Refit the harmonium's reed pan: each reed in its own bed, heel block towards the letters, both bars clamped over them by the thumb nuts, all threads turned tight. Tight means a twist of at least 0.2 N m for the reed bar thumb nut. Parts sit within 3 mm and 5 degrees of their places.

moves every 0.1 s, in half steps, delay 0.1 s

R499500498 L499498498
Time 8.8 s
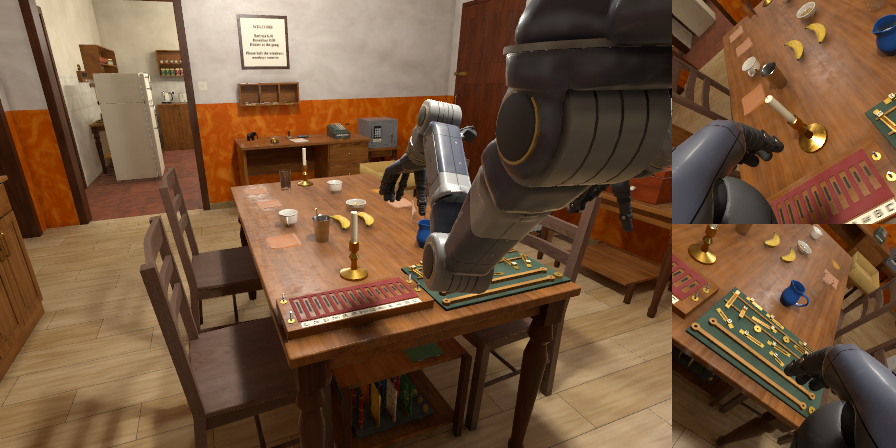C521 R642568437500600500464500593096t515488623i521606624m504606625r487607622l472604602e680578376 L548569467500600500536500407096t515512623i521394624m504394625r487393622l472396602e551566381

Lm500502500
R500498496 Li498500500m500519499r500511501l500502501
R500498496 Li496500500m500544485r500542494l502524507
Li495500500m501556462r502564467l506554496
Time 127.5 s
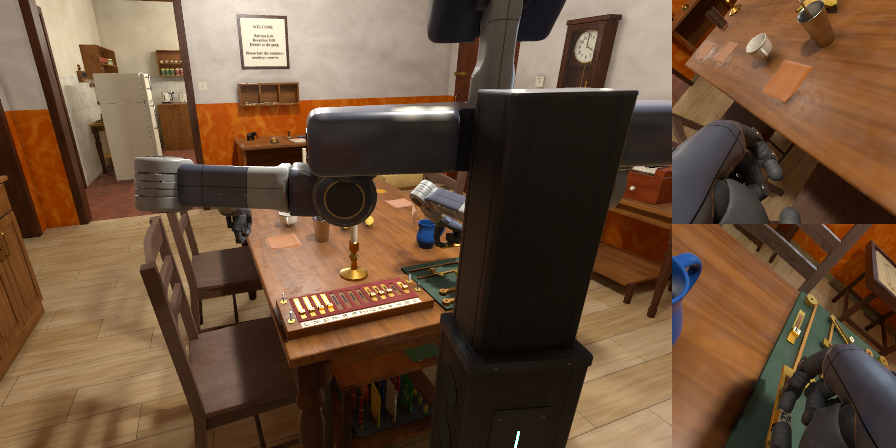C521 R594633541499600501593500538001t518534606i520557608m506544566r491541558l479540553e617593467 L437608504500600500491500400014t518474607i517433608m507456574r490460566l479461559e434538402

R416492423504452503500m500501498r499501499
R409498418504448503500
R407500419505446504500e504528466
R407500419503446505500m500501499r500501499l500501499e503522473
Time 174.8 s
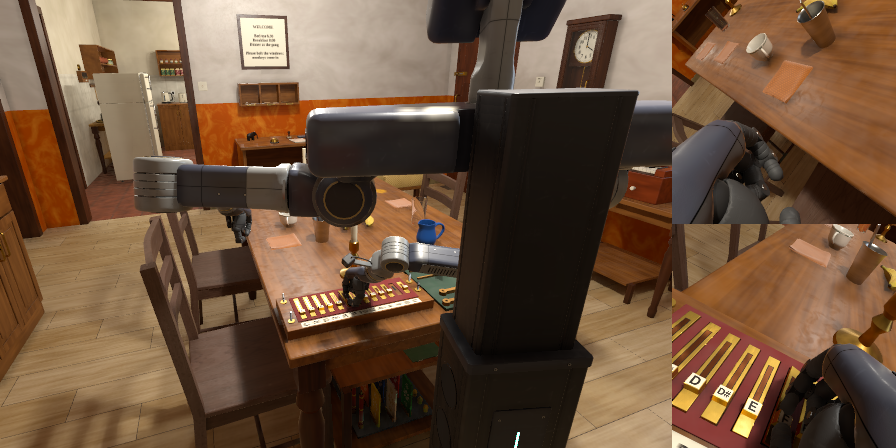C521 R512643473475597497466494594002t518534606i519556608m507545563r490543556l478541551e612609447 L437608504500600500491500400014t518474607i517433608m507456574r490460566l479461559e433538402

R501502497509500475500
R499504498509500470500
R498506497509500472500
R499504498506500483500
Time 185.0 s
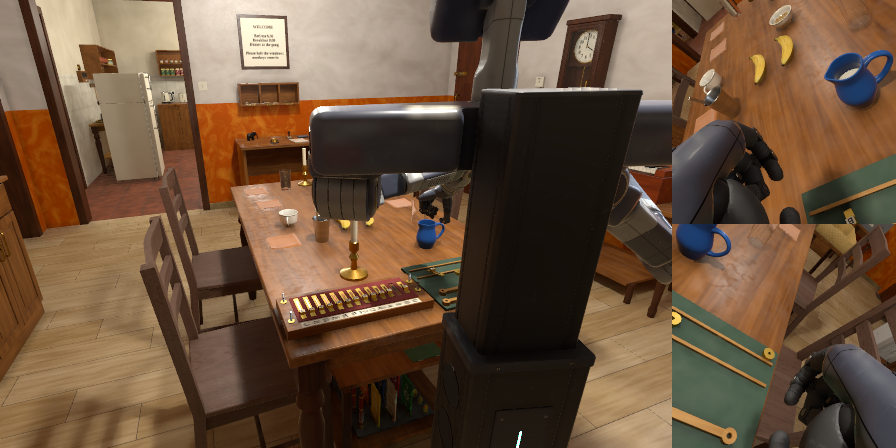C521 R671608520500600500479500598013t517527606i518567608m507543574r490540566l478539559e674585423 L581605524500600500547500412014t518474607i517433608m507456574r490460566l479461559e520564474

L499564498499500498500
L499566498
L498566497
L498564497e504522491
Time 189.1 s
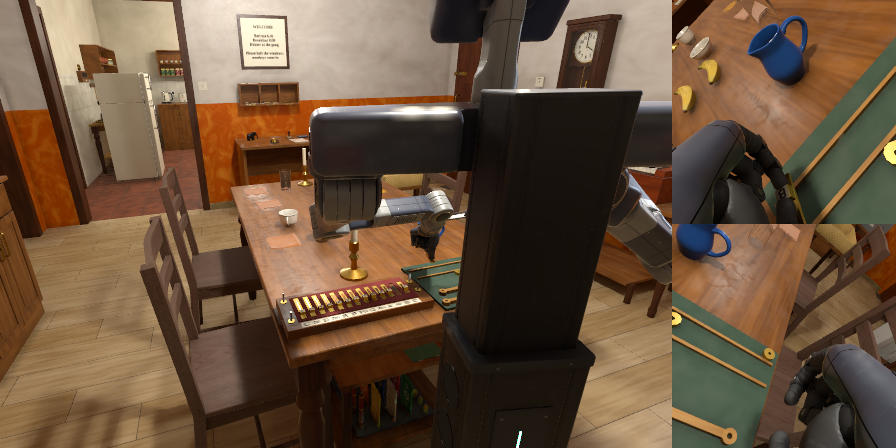C521 R671608520500600500479500598013t517527606i518567608m507543574r490540566l478539559e674585423 L574631517503600501486501401001t518466606i519443608m507456563r490459557l478459552e490581466

L469500465499584494500r500498499l500499499e408480475
L470500466497582495500
L473498472497576495500
L475498475497570495500
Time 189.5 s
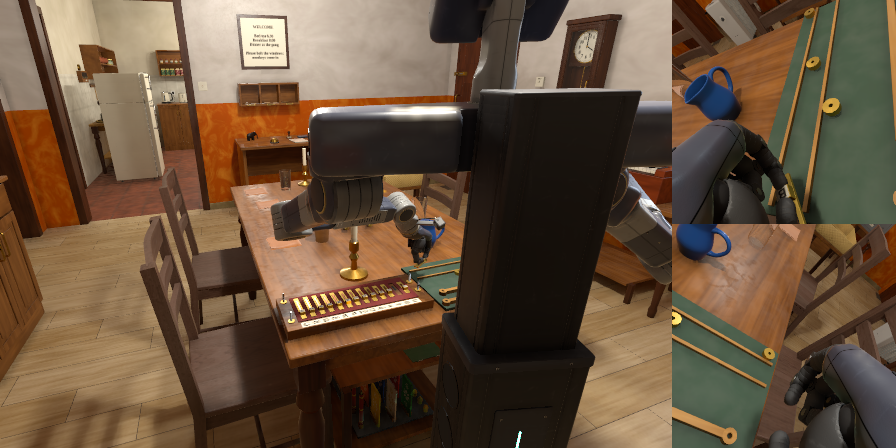C521 R671608520500600500479500598013t517527606i518567608m507543574r490540566l478539559e674585423 L568631509505600497430502429001t518466606i519443608m507455563r490457556l478458551e473575461

L473498476497568495500
L475498475497570495500
L475498475495572496500
L474498469494576497500
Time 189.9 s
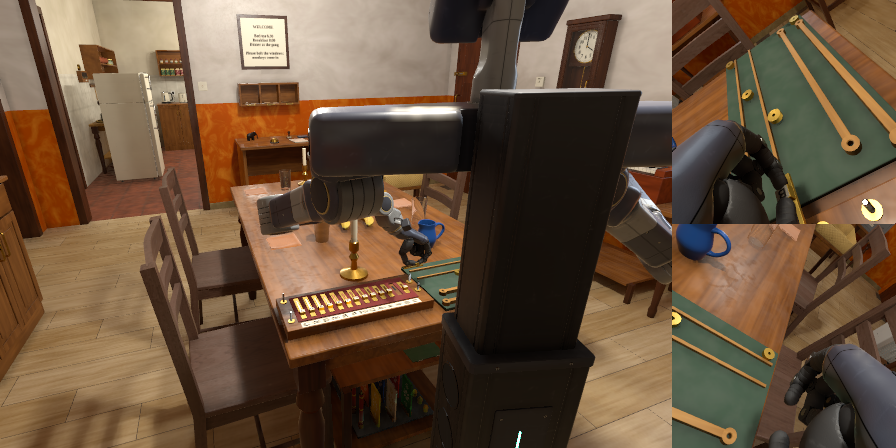C521 R671608520500600500479500598013t517527606i518567608m507543574r490540566l478539559e674585423 L562631503505600493403503475001t518466606i519443608m507455563r490457556l478458551e470574460

L473498467494584497500e532496521
L472498465495586498500e544486533
L472498465495586498500e553482537
L472498465494588501500
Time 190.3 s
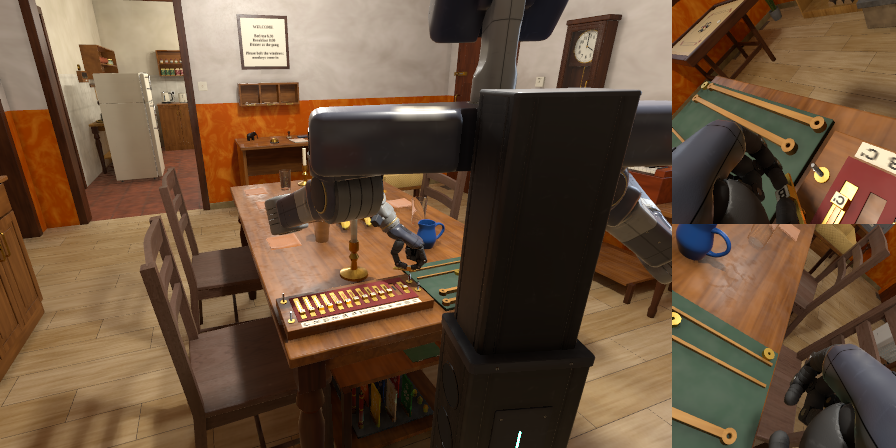C521 R671608520500600500479500598013t517527606i518567608m507543574r490540566l478539559e674585423 L556631496500599487407505537001t518466606i519443608m507455563r490457556l478458551e478573465

L472498465495586503500
L474502466493580504500
L477508471490572508500e566482528
L484520479490554510500e567488522
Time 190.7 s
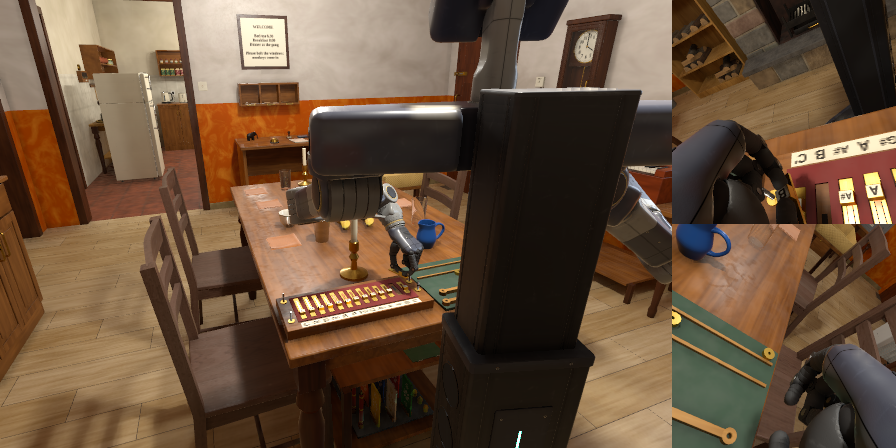C521 R671608520500600500479500598013t517527606i518567608m507543574r490540566l478539559e674585423 L550632489490598486447507585001t518466606i519443608m507455563r490457556l478458551e491569471

L491530489488532511500e567502513
L496530493488514511500
L498524497491506509500
L499512498
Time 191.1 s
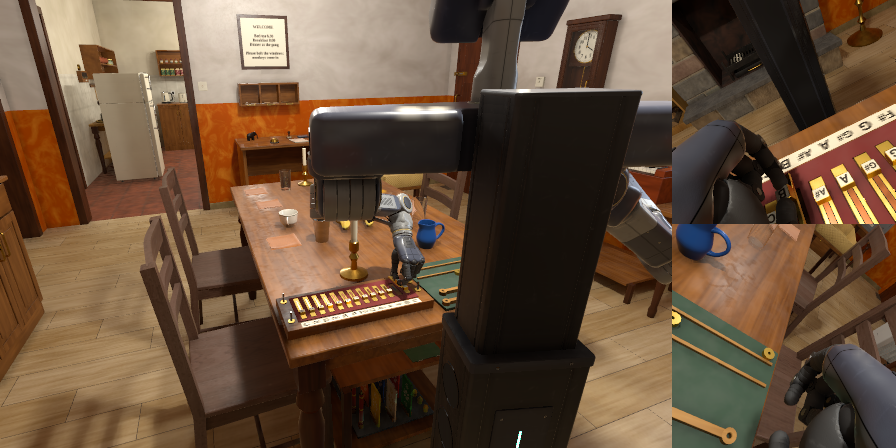C521 R671608520500600500479500598013t517527606i518567608m507543574r490540566l478539559e674585423 L548638487479596480466512593001t518466606i519443608m507455563r490457556l478458551e502570473

hold
hold
L499504498499498498500
L497508499498496497500
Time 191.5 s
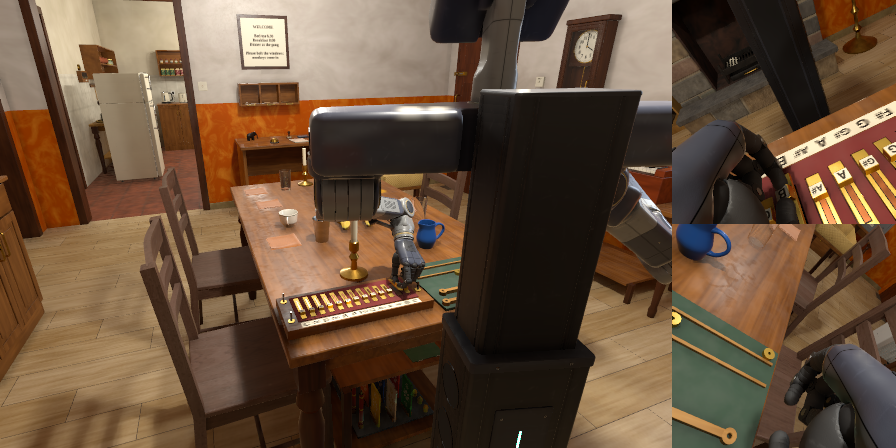C521 R671608520500600500479500598013t517527606i518567608m507543574r490540566l478539559e674585423 L548639487478595479466513593001t518466606i519443608m507455563r490457556l478458551e503571473

L498508497
L498506497t501491495i502508496
L498508497
L499508498
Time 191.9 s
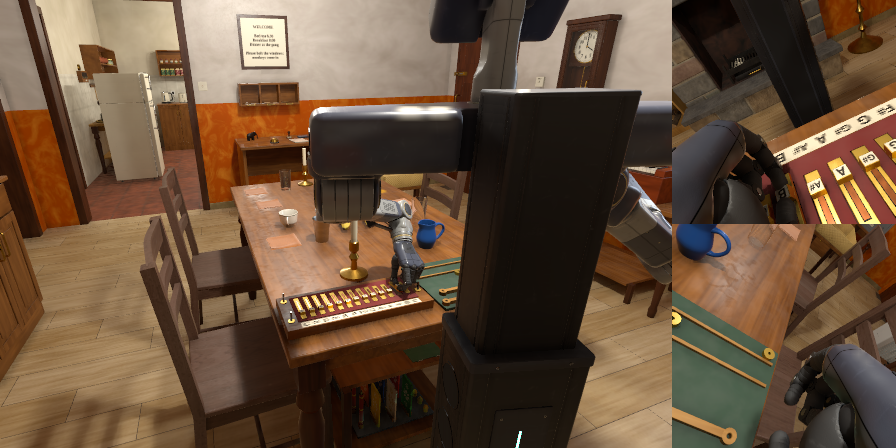C521 R671608520500600500479500598013t517527606i518567608m507543574r490540566l478539559e674585423 L548641487480595478465514593001t518466606i519443608m507455563r490457556l478458551e503572473

L498504501503500501500
L498502501505500502500
L498502501508500502500
L500502500507500501500
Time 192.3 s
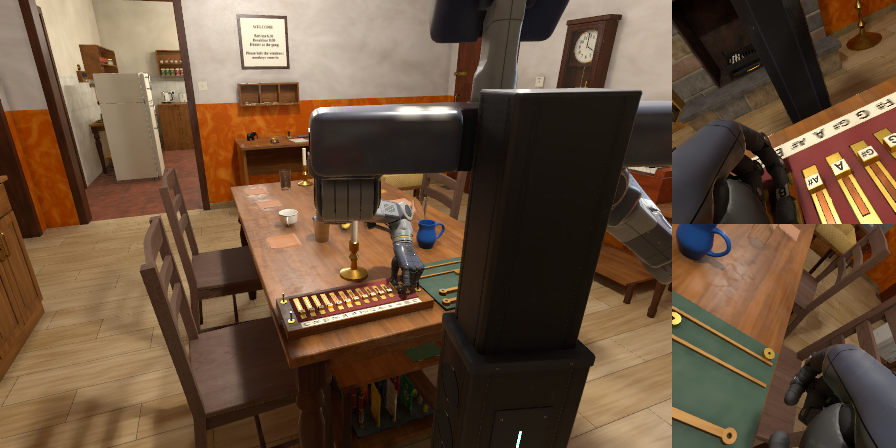C521 R671608520500600500479500598013t517527606i518567608m507543574r490540566l478539559e674585423 L548642487479596481465511593001t518465605i520443608m507455563r490457556l478458551e503572472

L501500497505500497500
L501500497507500492500
L501500497508500482500
L495500496509500475500
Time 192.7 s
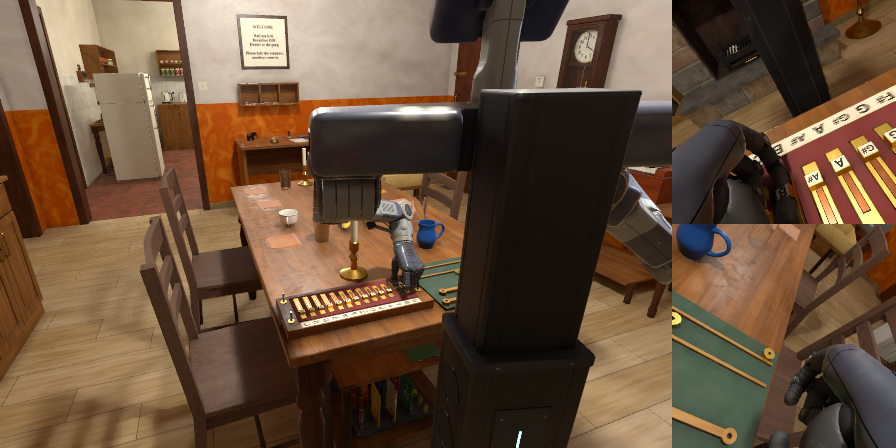C521 R671608520500600500479500598013t517527606i518567608m507543574r490540566l478539559e674585423 L548643487483598486465507593001t518465606i520443608m507455563r490457556l478458550e497573471

L493502495509500472500e448508485
L494502497510500474500e453506485
L495502496505500484500
hold
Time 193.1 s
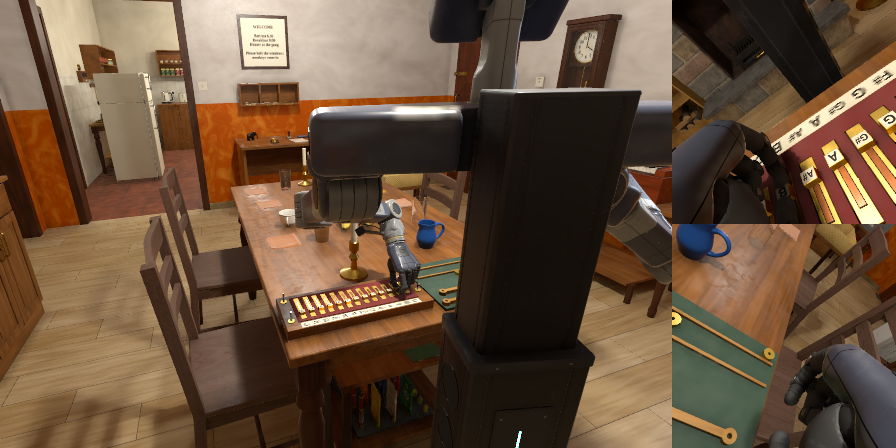C521 R671608520500600500479500598013t517527606i518567608m507543574r490540566l478539559e674585423 L548643487501600493466507594001t518465605i520443608m507455563r490457556l478458550e488574469

hold
L498500497500500500500t501494497i500507496
Lt500498499i500502499
L498498497t500501500i500499500
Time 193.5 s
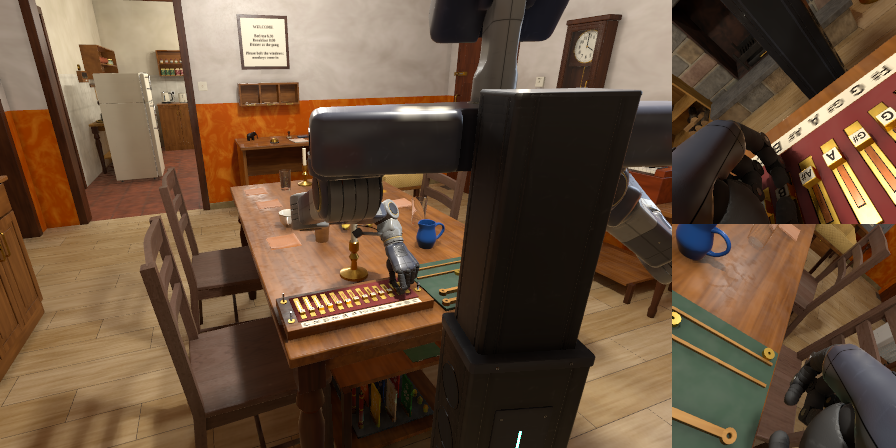C521 R671608520500600500479500598013t517527606i518567608m507543574r490540566l478539559e674585423 L548643487504600493466508594001t518465605i520443608m507455563r490457556l478458550e487574468

Lt500503500i500498500
L497496499t500504500i500497500
L497492499t500505500i500496500
L499476498503500501500t500506500i499492499m500501505r500502504l500502504
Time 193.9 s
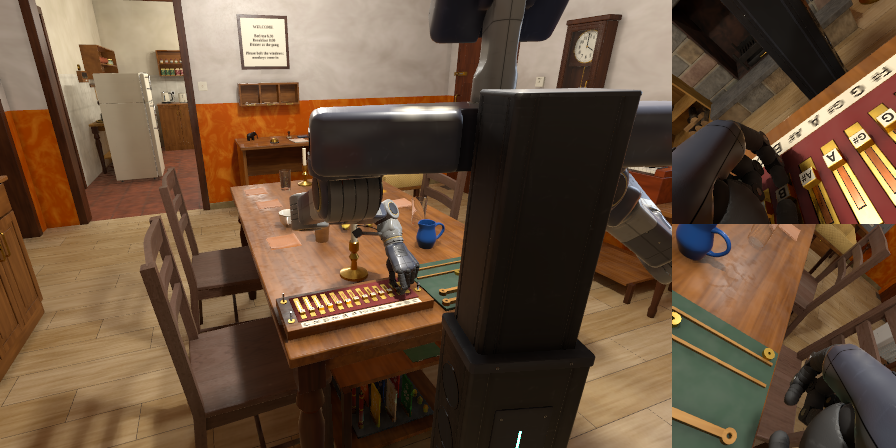C521 R671608520500600500479500598013t517527606i518567608m507543574r490540566l478539559e674585423 L548643487504600493466508594006t518469605i520440609m507455563r490457556l478458550e487574468

L498460497504500503500t499504501i498493500m500500506r500501503l500501503
L498442497506500503500i498496500m500500506r500502507l501502506
L501432497509500504500i498499500m500500506r500500504l500501502e482464508
L501442497507500505500m500501505r500500504l501502503
